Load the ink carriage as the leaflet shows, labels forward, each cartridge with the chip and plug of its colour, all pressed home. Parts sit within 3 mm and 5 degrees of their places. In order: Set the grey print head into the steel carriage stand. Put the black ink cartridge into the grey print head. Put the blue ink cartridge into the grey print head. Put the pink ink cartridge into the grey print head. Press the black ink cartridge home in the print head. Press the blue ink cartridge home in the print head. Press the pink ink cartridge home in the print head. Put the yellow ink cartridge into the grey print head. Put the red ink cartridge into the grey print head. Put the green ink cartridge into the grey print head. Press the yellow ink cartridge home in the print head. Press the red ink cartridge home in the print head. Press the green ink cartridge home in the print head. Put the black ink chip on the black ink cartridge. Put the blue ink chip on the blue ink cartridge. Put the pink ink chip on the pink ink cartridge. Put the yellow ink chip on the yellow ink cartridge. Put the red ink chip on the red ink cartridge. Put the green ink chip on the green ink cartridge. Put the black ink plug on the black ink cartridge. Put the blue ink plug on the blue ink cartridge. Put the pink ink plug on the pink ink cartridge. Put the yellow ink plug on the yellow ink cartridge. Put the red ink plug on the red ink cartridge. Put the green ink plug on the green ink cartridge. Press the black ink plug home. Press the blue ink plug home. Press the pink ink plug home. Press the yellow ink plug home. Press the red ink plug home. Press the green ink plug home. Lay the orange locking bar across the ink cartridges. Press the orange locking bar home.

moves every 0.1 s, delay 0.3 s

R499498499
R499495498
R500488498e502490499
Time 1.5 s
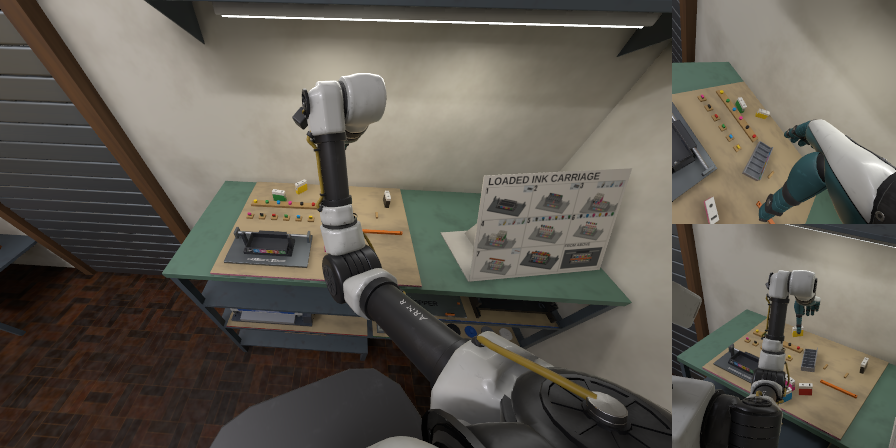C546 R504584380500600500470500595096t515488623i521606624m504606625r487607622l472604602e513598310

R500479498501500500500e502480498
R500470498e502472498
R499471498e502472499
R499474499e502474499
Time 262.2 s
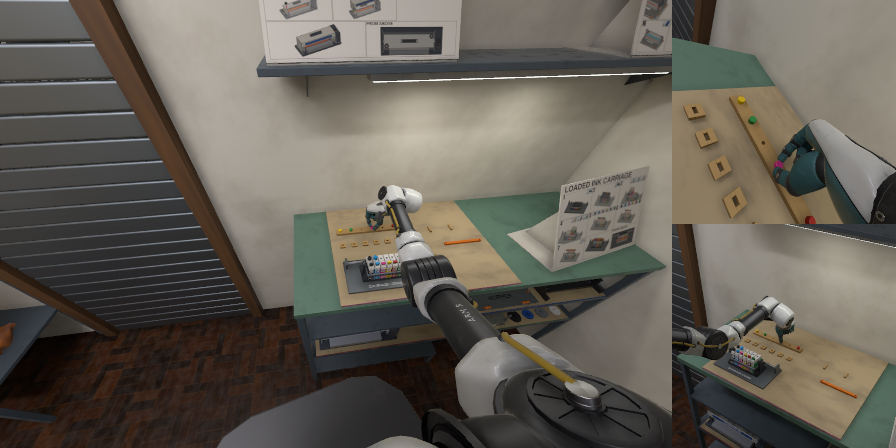C544 R541661414497600504439495579001t515535624i516558625m507544568r491540560l479540555e551605316

R500451489500499500500
R500454476500498500500m500501498r499501499l500501499
R500464464500497500500
R500477452500496500500
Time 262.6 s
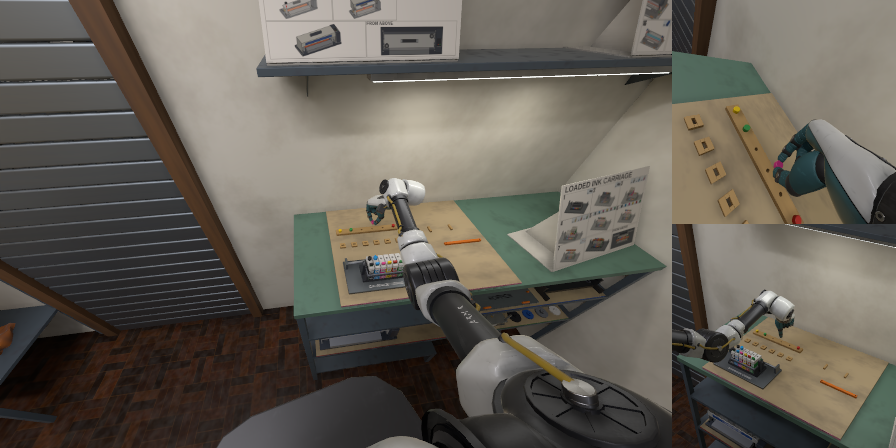C544 R541650414497600504439495579001t515535624i516558625m507544565r491541557l479540552e553606315

R499490443499495500500r500502499l500501499
R498498434499494501500
R498499429499493501500
R498500430498493500500
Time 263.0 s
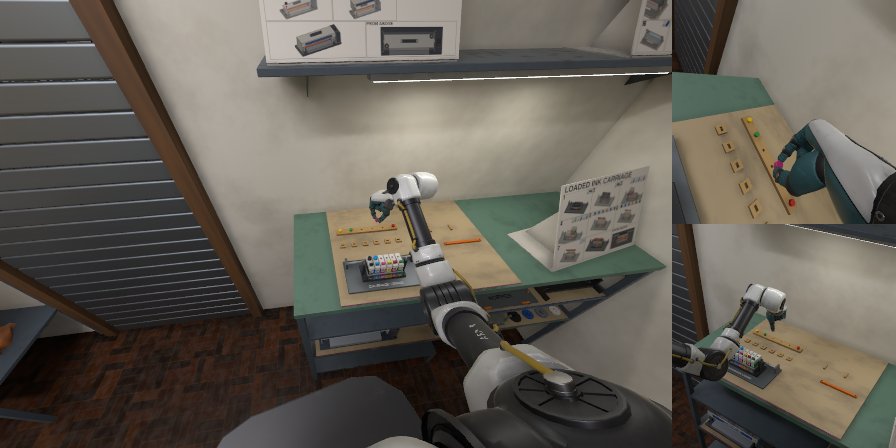C544 R541638395498600505435495576001t515535624i516558625m507545563r490542556l478541551e565618302

R498500441498494500500
R498503461499496501500
R498507480
R498508493
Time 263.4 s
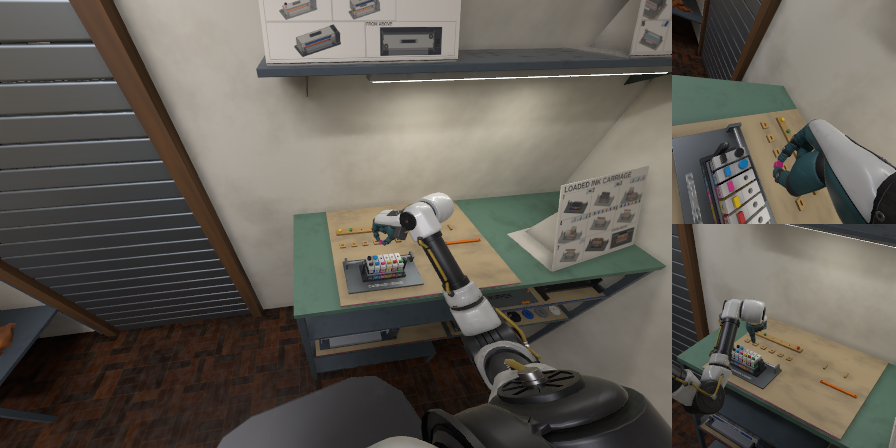C544 R540638369498600504429495570001t515535624i516558625m507545563r490543556l478542551e584622283

R499506499
hold
hold
R499499499
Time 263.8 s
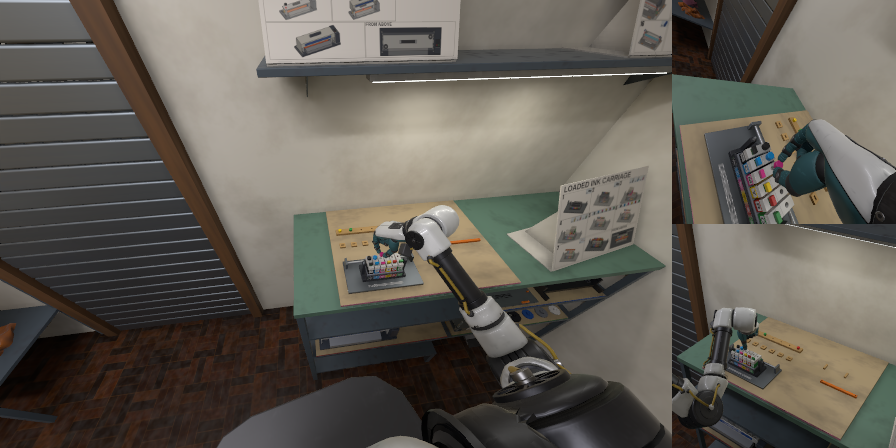C544 R540641364497600504428495569001t515535624i516558625m507545563r490543556l478542551e589621278

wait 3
R499499500
hold
R499499500
hold
hold
R498500500
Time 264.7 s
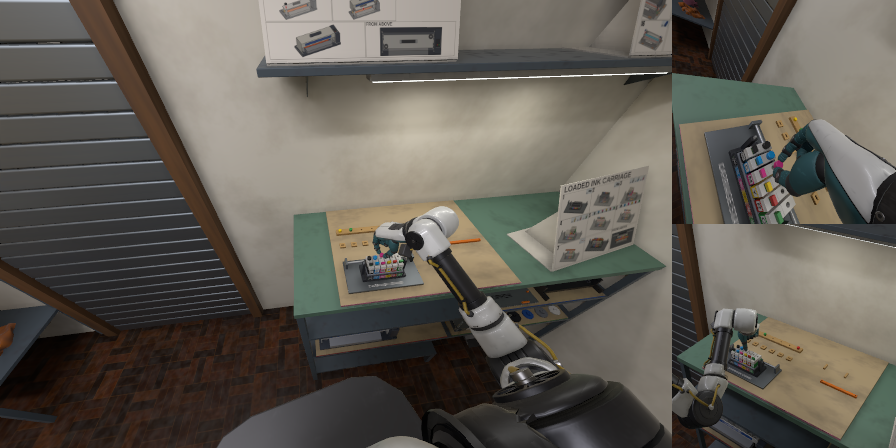C544 R540642364496600504428495569001t515535624i516558625m507545563r490543556l478542551e589621278

R498502500499500499500
R499503500
R499502500
R499502499
hold
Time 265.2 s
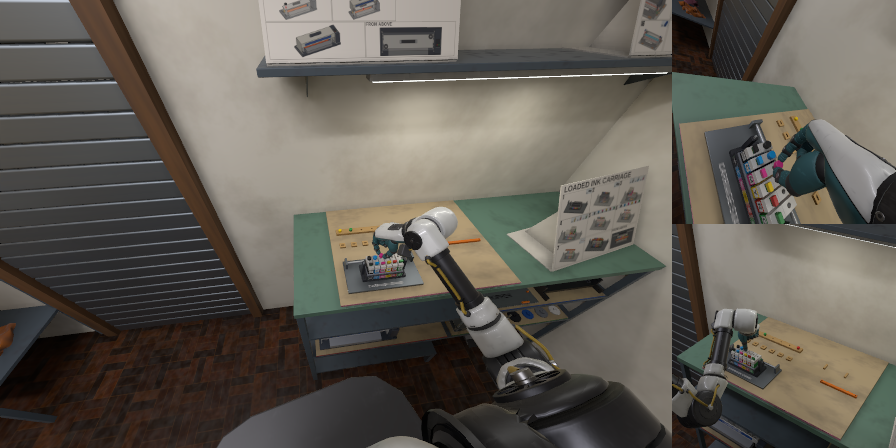C544 R540643364497600503428496569001t515535624i516558625m507545563r490543556l478542551e587622278

R499501499
hold
hold
hold
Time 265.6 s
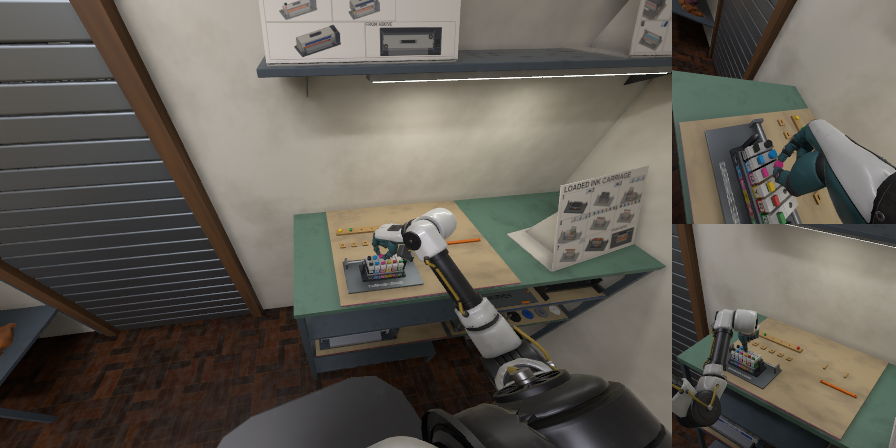C544 R540643364497600503428496569001t515535624i516558625m507545563r490543556l478542551e587622278

Rt502514495i502487495
Rt502515495i502486495
R499502500
R499504500i502485494
R499506500
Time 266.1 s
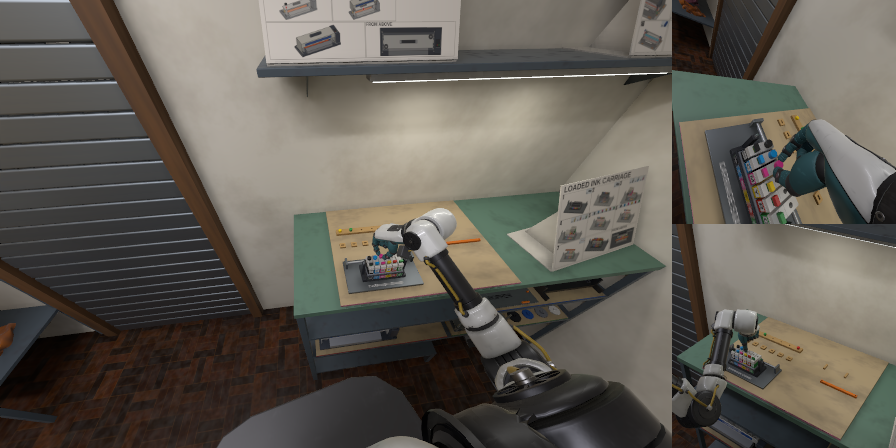C544 R540643364497600503428496569001t515535623i516558625m507545563r490543556l478542551e587622278

R499507499
R500508499
R500507500
R500507500
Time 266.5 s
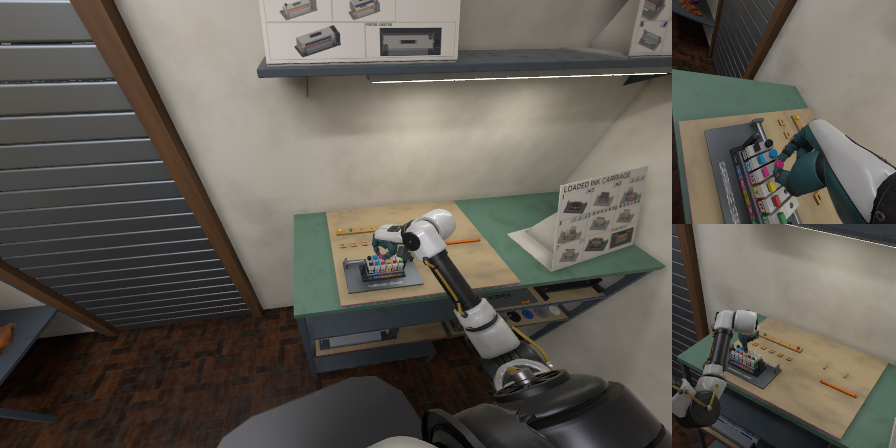C544 R540644365497600503427496569001t515535623i516557625m507545563r490543556l478542551e586623278

hold
hold
R499503500t501507498i501493498
R499500500t500499500i500499500
R499499500i500501500
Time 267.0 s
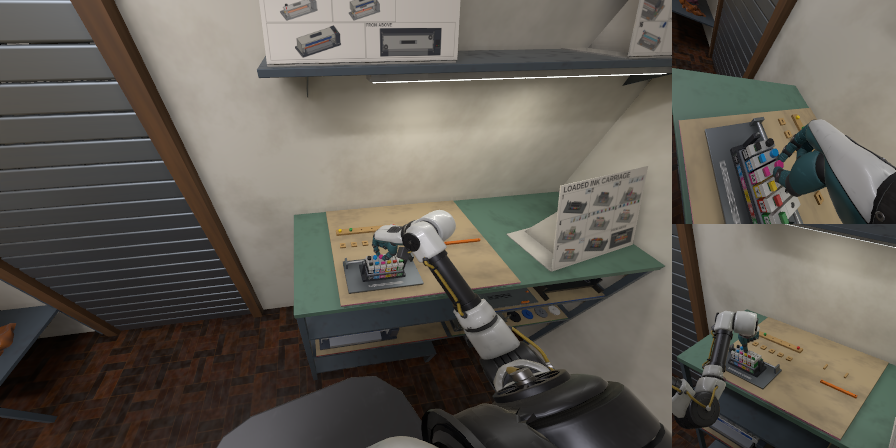C544 R540645365497600503427496569001t515535623i516558625m507545563r490543556l478542551e586623278

R499498500
R498490501
R495482505
R487482517
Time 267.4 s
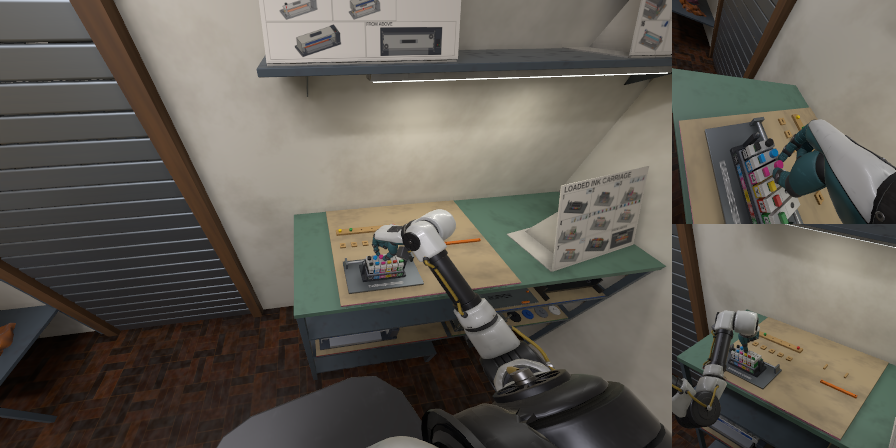C544 R540645364497600502427496569003t515534624i516559625m507545563r490543556l478542551e586623277

R478489531t500499500m500500502r500499502l500499502
R468495545500499500500i500502500m500500504r500499504l500499503
R461497555t500498501m500499504r500497505l501497504
R459498557m499499507r500499506l501499505
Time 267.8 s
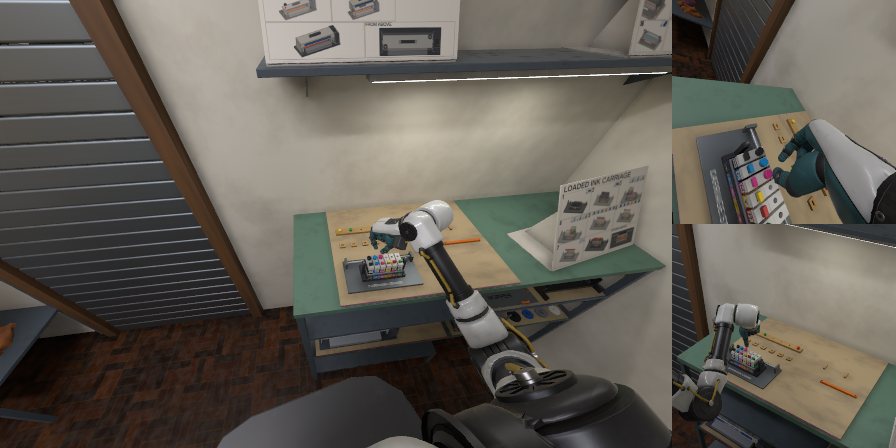C544 R536639371497600503428496569003t515534624i516559625m507545563r490543556l478541551e576625286

R460499556i499501501m499500504r500500504
R466506548501499499500m500501504r500500504l500500503
R472514541m500500502r500500502
R477523534m500500502r500500502l500500502
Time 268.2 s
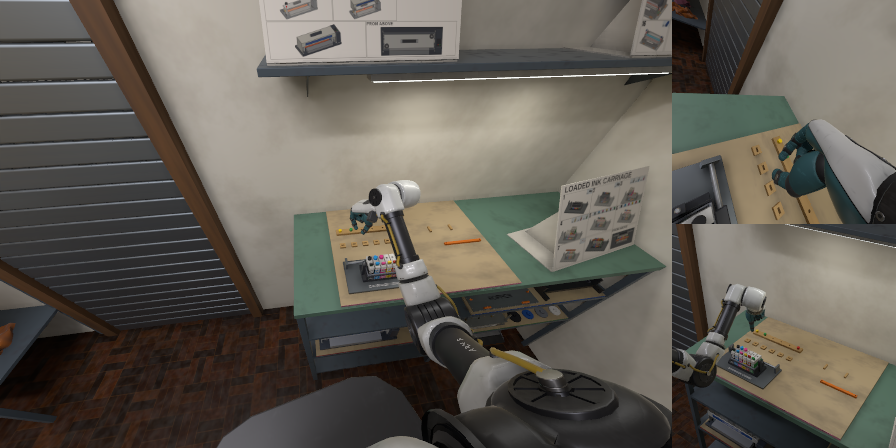C544 R521639394497600501427497568005t515532624i516562625m506543570r490541563l479539557e548619304

R482534526m500500502r500500501
R488539517m500500502
R495528507
R500511502
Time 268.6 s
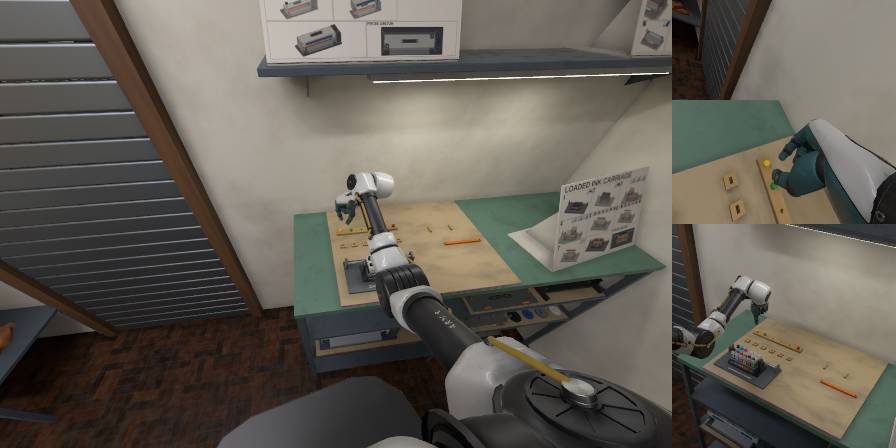C544 R511646408497600501426497567006t515532625i515562626m506544572r490541565l478539559e538609313

R501502499
hold
hold
hold
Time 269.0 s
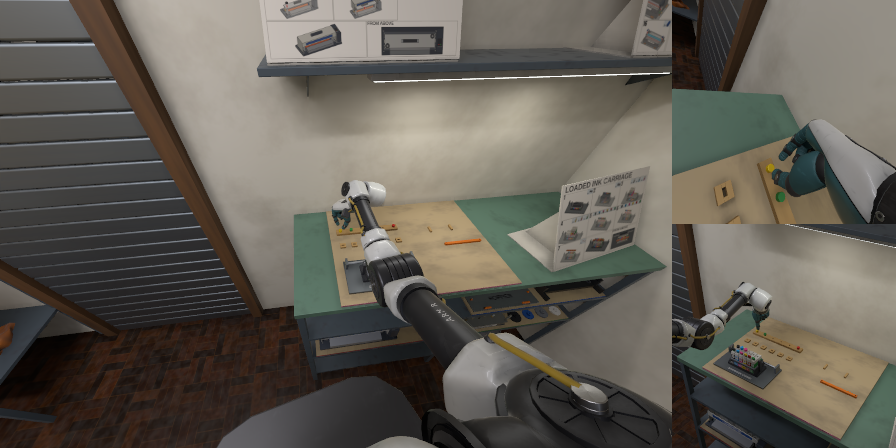C544 R509656411497600502426496567006t515532625i515562626m506544574r490541566l478539559e534605316

hold
hold
hold
R501497498
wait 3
R498505497t500498500i500502500
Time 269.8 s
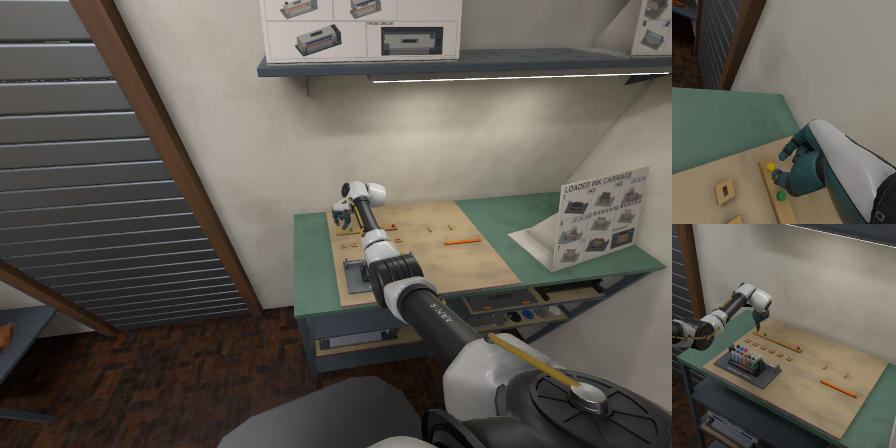C544 R509656411497600503426496567006t515532625i515562626m506544574r490541566l478539559e535605316

R496512496501500501500
R496513496
R498506497
R499501498
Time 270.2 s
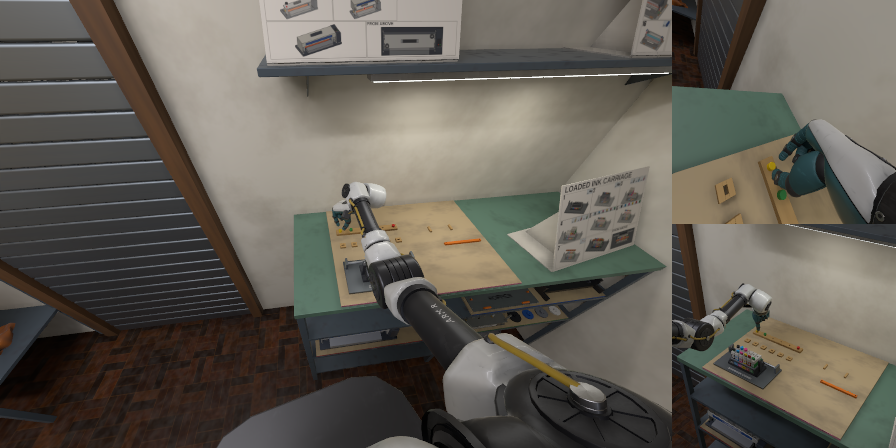C544 R509659410497600503426496567007t515531625i515563626m506544574r490541566l478539559e534606315

hold
hold
hold
hold
R500499499
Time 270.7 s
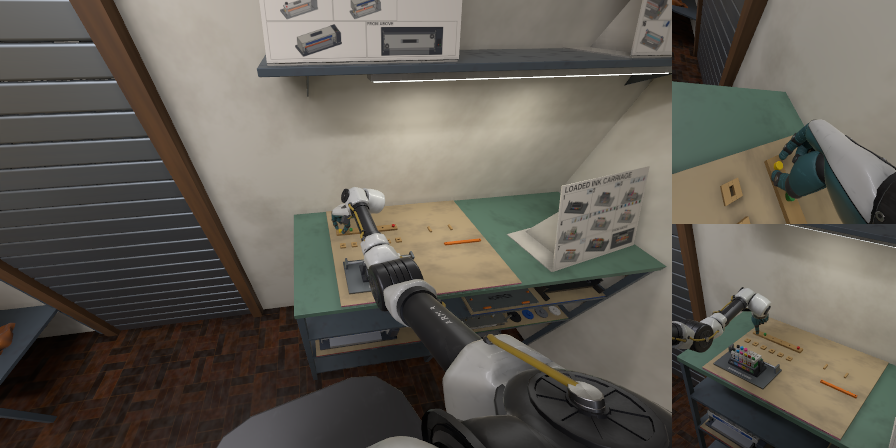C544 R509661410496600503426495567008t515530624i515563626m506544574r490541566l478539559e534606315

R500499499500500499500
hold
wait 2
Rt499503499i500497499
Rt500507498i501492498m500500498r500500499l501500499
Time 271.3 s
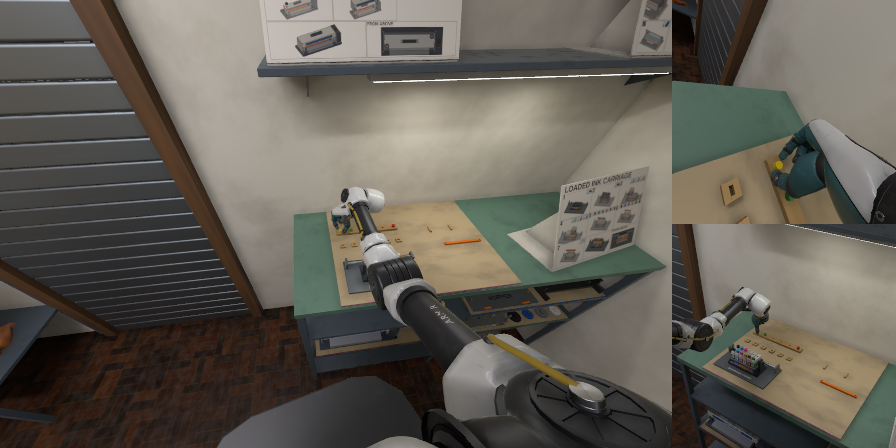C544 R509661410497600503426496567008t516530624i515563626m506544574r490541566l478539559e534606315

Rt501511497i502489497m500500497r500500497l501500497
Rt501511497i502490497m500500497
Ri501493498m500500497r500500497l501500497
Rm500500497r500500497l500500498
Ri501493498m500500497l500500498
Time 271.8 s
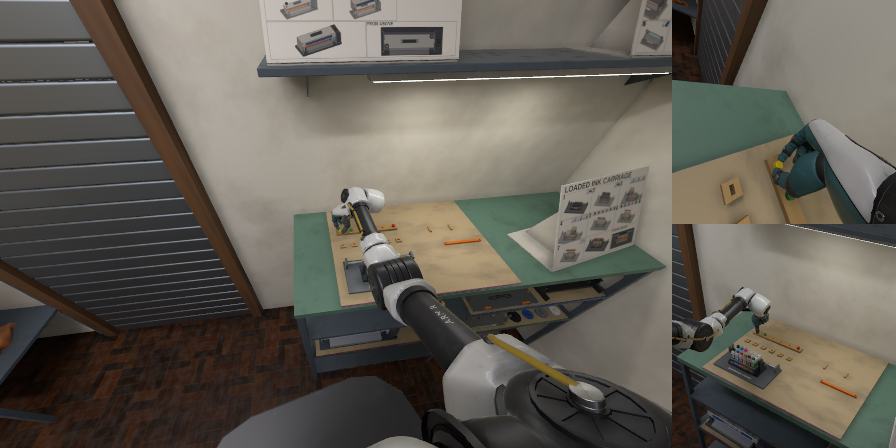C544 R509661410497600503426496567002t515534623i517557624m506544571r490540563l479539557e534606315

Rt501509497i501492497m500500497r500500497l500500498
Rm500500497l500501498
Rm500500497r500501497l500501498
R499496499
R499492498t501510498m500500497l500501498
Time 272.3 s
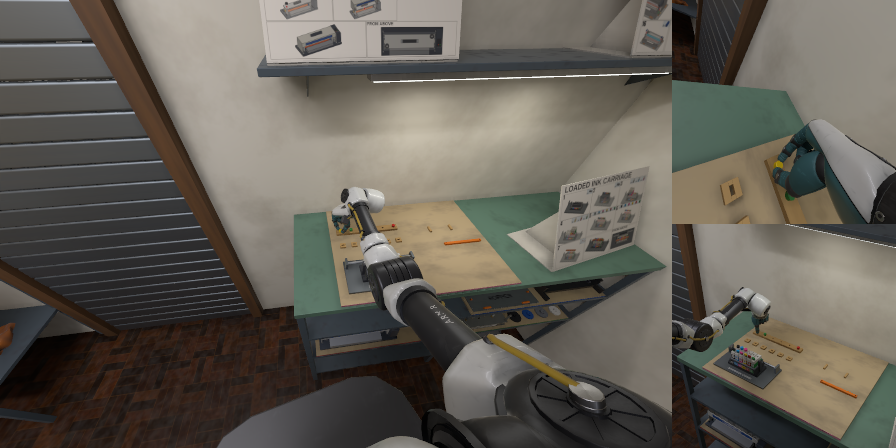C544 R509661410497600503426496567001t515534623i516557624m507544567r490540560l479540554e534606315

R500479498r499501498
R501461497
R506449492500500500500
R514449481
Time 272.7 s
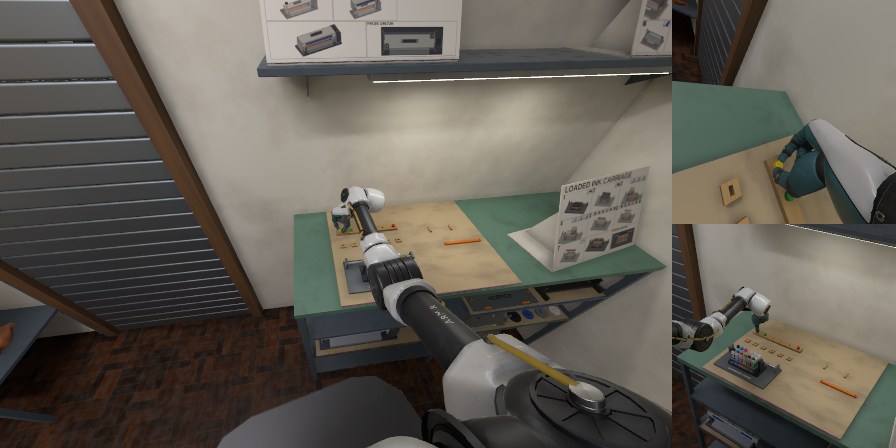C544 R509660410497600503426496567001t515534624i516558624m507544564r490541557l478541552e534607315

R525462468
R534480457
R541494448499501500500
R546499443
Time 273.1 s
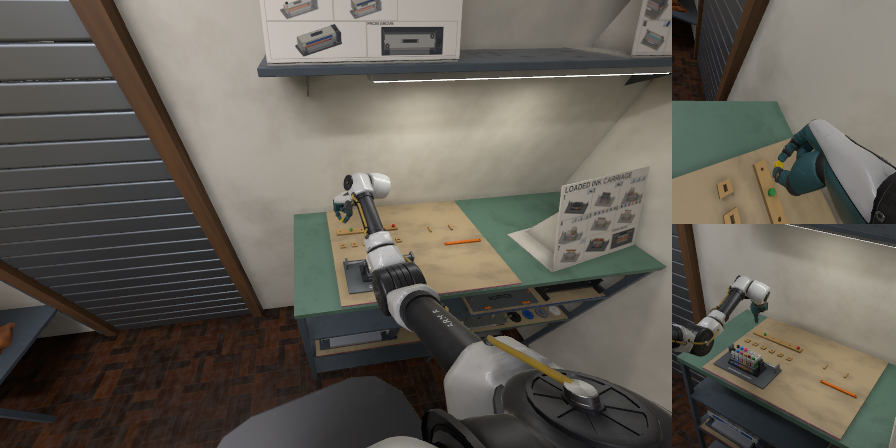C544 R513641405497600504426495567001t515535624i516558624m507544563r490542556l478541551e540612310

R548499441
R546499443
R539499450
R529499461
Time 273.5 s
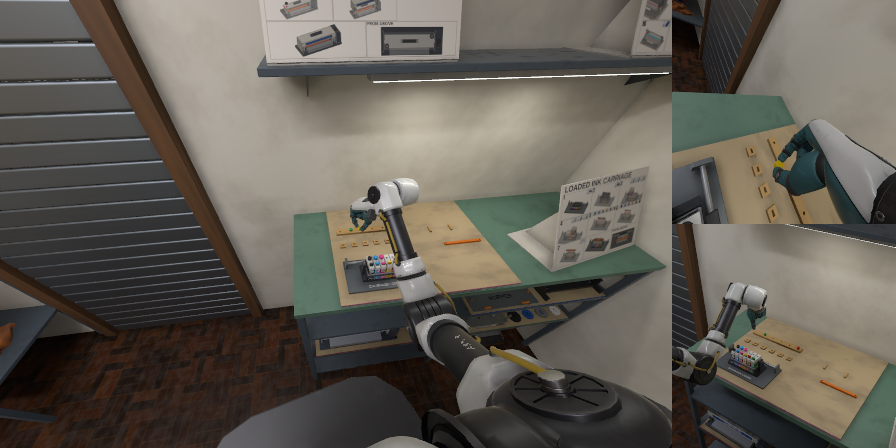C544 R530638385498600504427495568001t515535624i516558624m507544563r490542556l478541551e565624294

R518501475
R508506488
R501509496
R498506499
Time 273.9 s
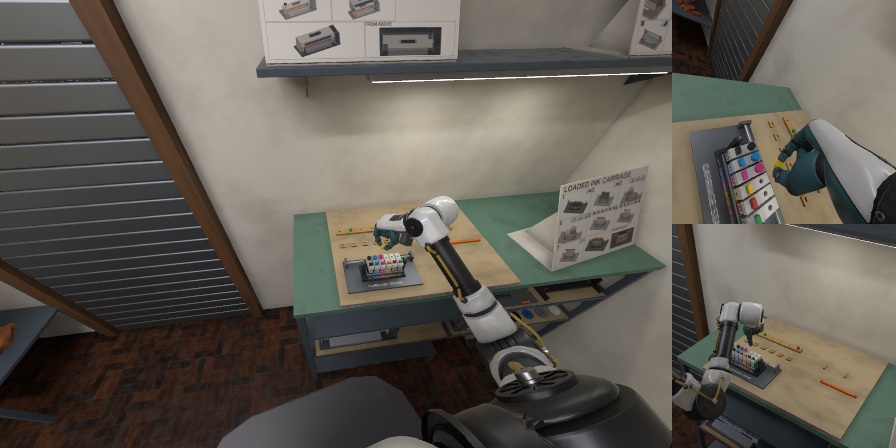C544 R544638367498600504427496568001t515535624i516558624m507544563r490542556l478541551e593617280

R499502500
hold
hold
hold
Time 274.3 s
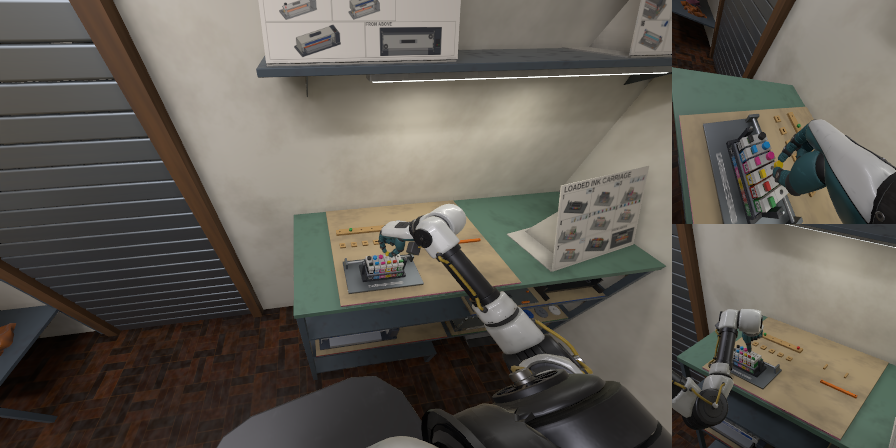C544 R545641365497600503427496568001t515535624i516558624m507544563r490542556l478541551e594617278

R499498500500501500500
hold
hold
R498501499
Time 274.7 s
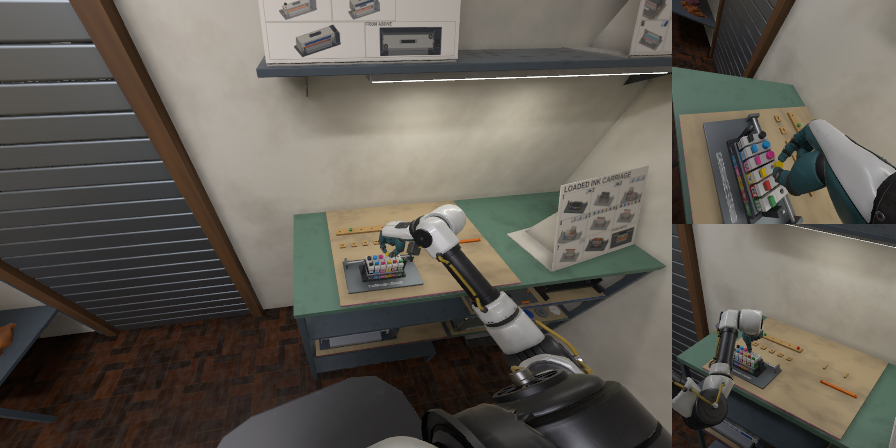C544 R545641365497600503427496568001t515535624i516558624m507544563r490542556l478541551e594617278

R498502499
R498503499
R499503499500500500500
R499503499
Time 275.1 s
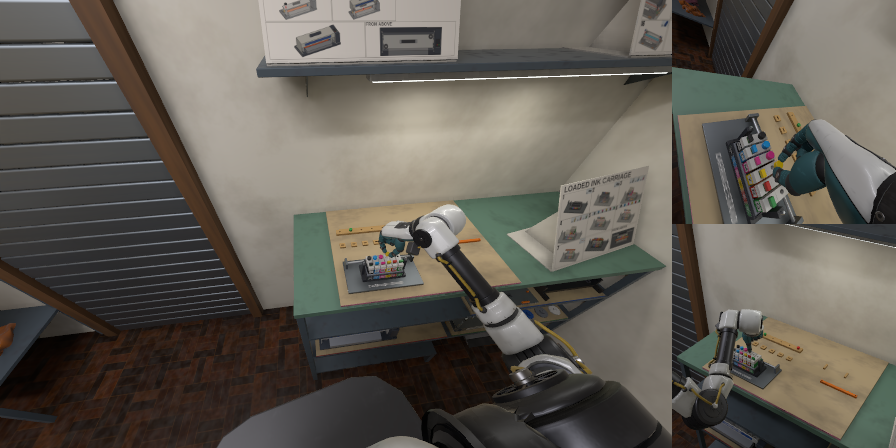C544 R545642365497600503427496569001t515535624i516558624m507544563r490542556l478541551e594617278

hold
R499500500
hold
hold
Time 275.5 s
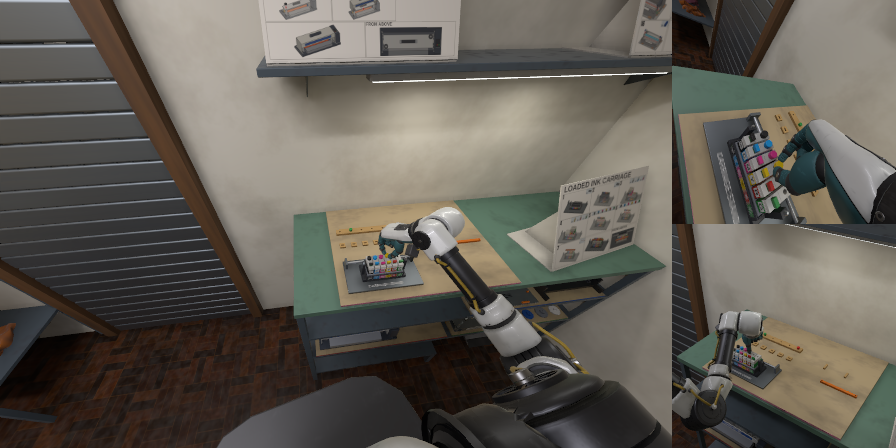C544 R545643365497600503427496569000t515535624i516558624m507544563r490542556l478541551e593618277

R499500500t501514495i502487496m500501500r500501500
R499501500t502515494i503486495
R499502500
R499504500i502485495
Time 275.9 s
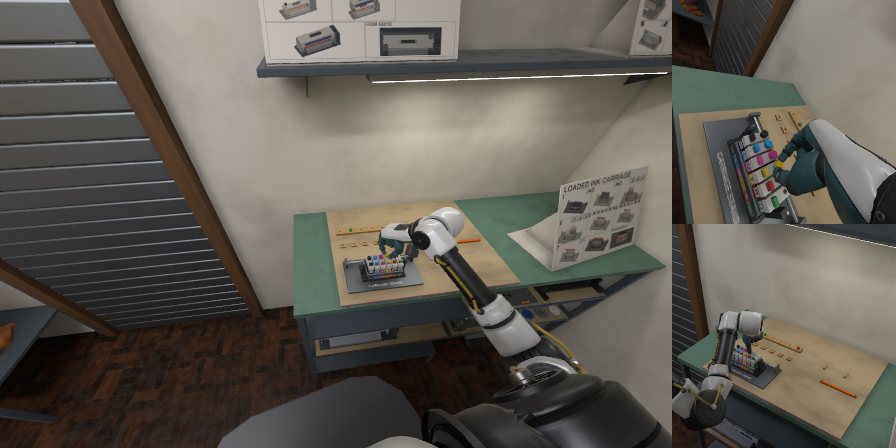C544 R545643365497600503427496569001t515535624i516558624m507544563r490542556l478541551e593618277

R499506500
R499507500
R500507500
R500507500t502513496i503483493
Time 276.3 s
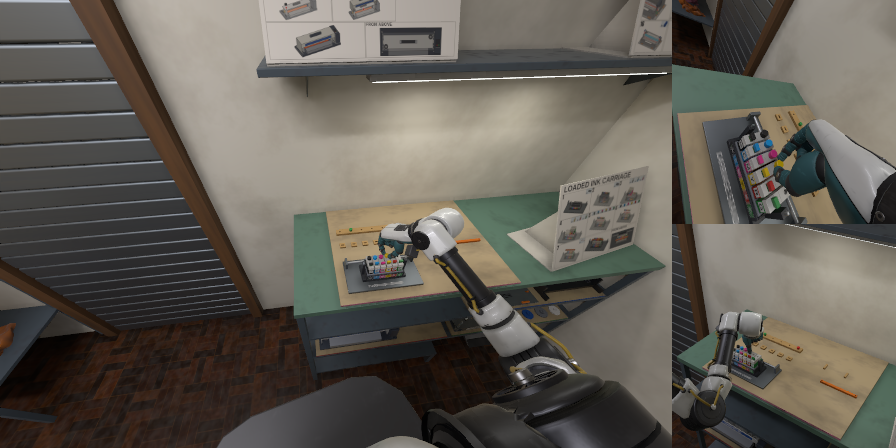C544 R545644365497600503427495569000t515537623i516559625m507545563r490543556l478541551e593618277

hold
hold
Ri503485495
R499506499
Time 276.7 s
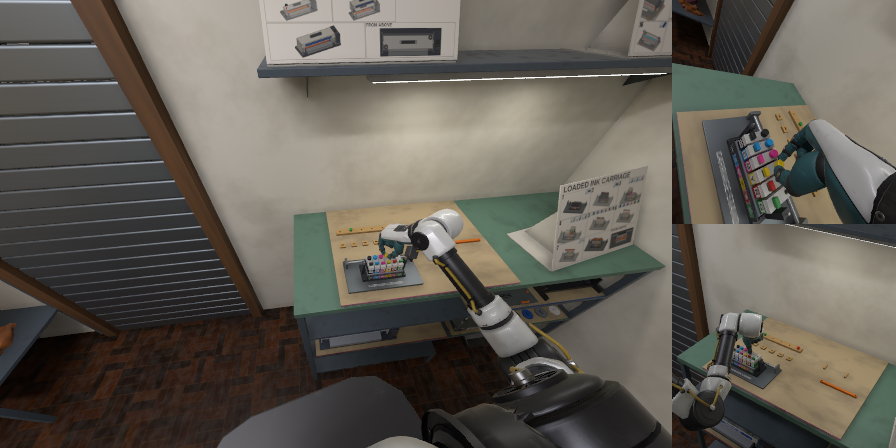C544 R545645366497600504427495569000t515536623i516558625m507545563r490543556l478541551e592619278

hold
hold
R499506498
R499506497
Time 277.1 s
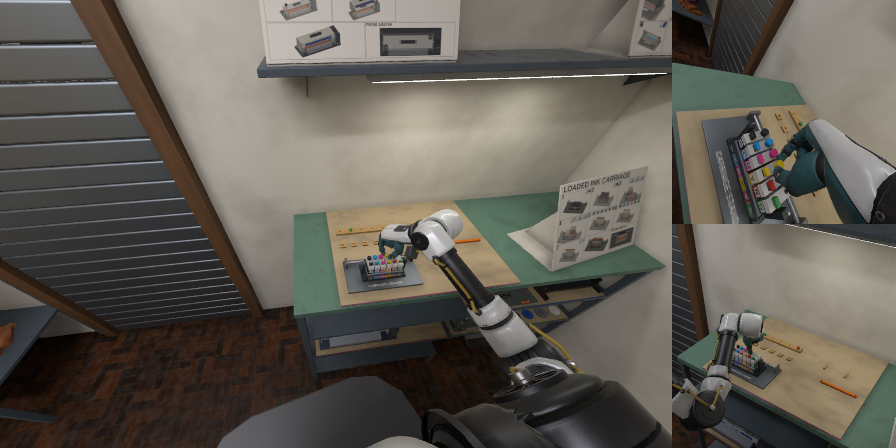C544 R545645366497600504427495569001t515536623i517558625m507545563r490543556l478541551e592619277

R499506497t504514496i502484494
R499506497
hold
hold
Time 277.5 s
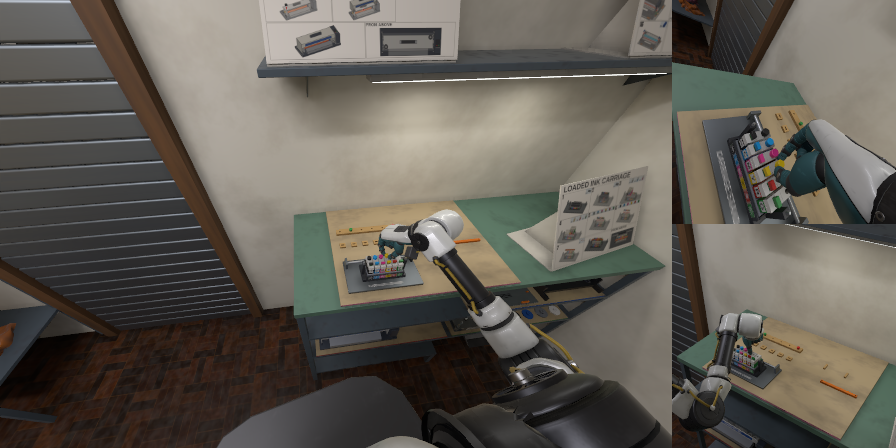C544 R545645365497600504427495569000t514537623i517558625m507545563r490543556l478541551e593619277

hold
Rt506512496i501485494
R499506497
hold
R499506496
hold
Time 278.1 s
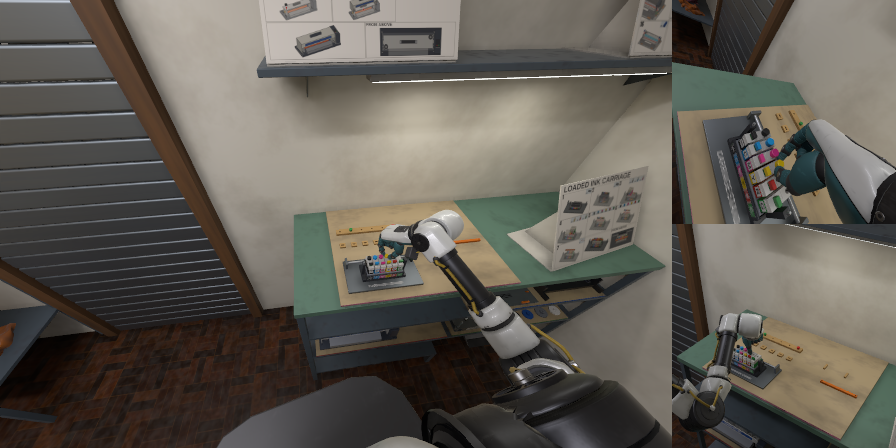C544 R545645365497600504427495569000t514537623i518558625m507545563r490543556l478541551e593619277

hold
hold
R499502497t503506498i500492497
R499500497t500499500i500499500
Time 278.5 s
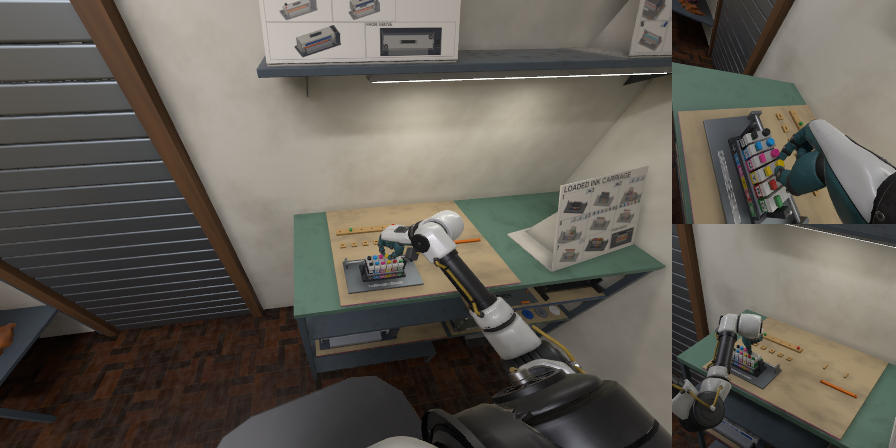C544 R545645365497600504427495569000t514537623i517559625m507545563r490543556l478541551e593618276

R499499498i500501500
R500498498t500499500
R500492499
R500485502500501500500
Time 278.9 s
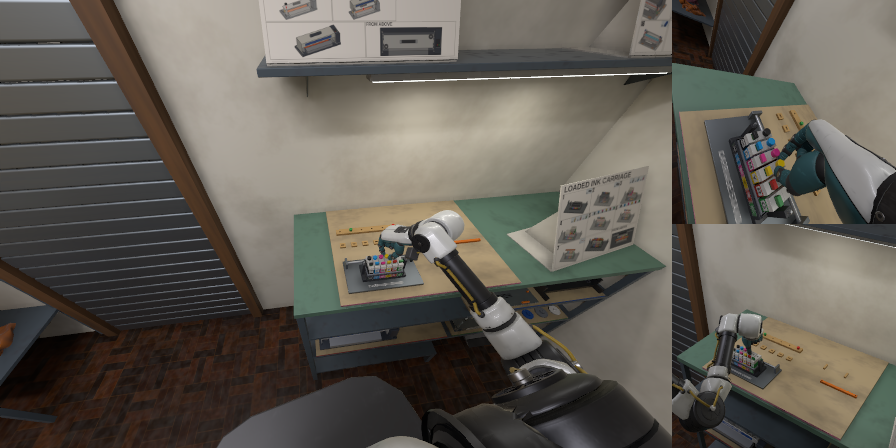C544 R545645364497600503427496569001t514536623i516560626m507545563r490543556l478541551e594618276

R503482514500506500500
R509486529500511500500t500499501m500500502r500499502l500499501
R514492546500517500500t500498501i499501500m500501504r500499504l501497503
R519497559500521500500t501497501m500500505l501498505
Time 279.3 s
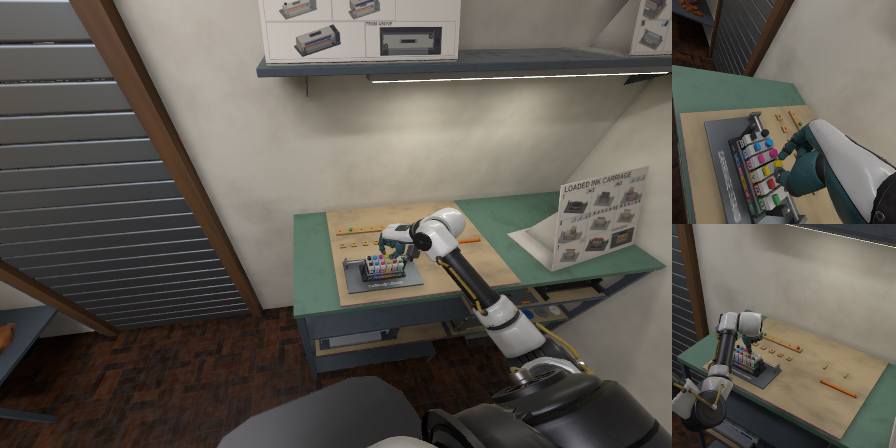C544 R546641365497600503428496570002t514536623i517561625m507545563r490543556l478541551e594616279

R522499568500524500500m499498507r500499506l500499503
R523500570501525499500l500500502
R521505565501524499500m500499504r500499505l500500502
R518512556501521499500t500499500m500500502r500500502
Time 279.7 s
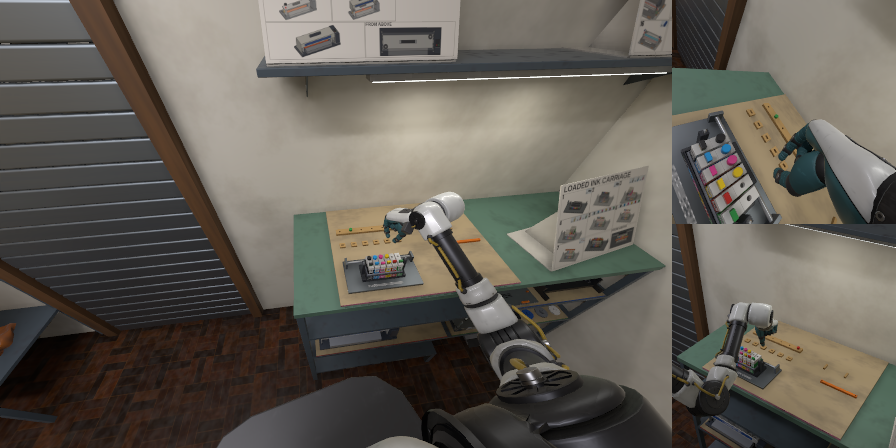C544 R552639385497600503448496585005t514534624i516562625m507545568r490541560l479539555e579618293

R515524544501517498500m500500502r500500502l501500502
R511537532501513498500l501500502
R507538519501508499500
R503524507502504499500
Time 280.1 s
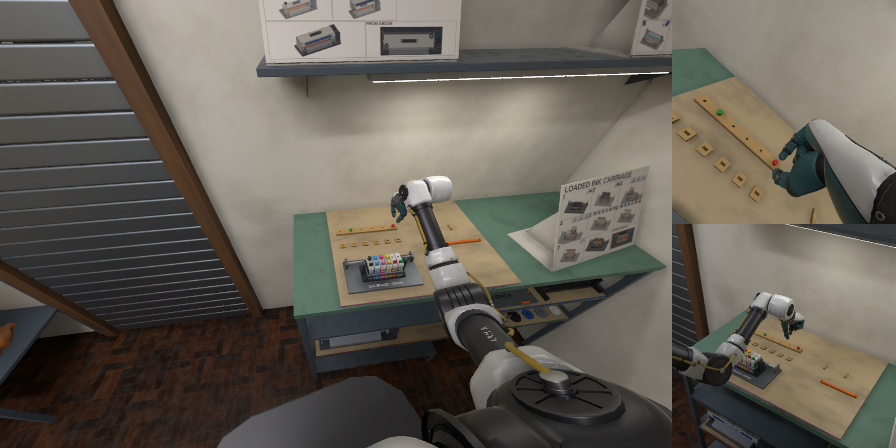C544 R561643410498600503477497597005t515532624i516562626m506543573r490540565l478539557e563611309

R501510500l500500501
hold
R499499499
hold
